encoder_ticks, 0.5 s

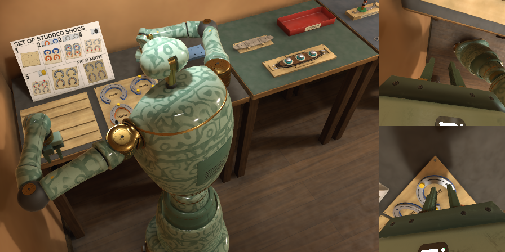R joints 96 45 -96 97 -122 99 73, 512 -234 73, 0 1 -100, -78 -62 -1, 26. L joints 118 90 -109 128 127 -111 51, 343 400 126, 0 -1 -100, -38 -93 1, 35. Torso joints 314. Base. Camera -628 595 1303, 46 -45 -77, -70 -71 -1
3145,2560,954,3147,657,3175,2875,26,3396,3077,808,3505,3495,784,2633,35,314,0,0,2048

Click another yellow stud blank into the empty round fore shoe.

3159,2692,933,3013,692,3161,2614,26,3395,3077,808,3505,3495,783,2634,35,314,0,0,2048
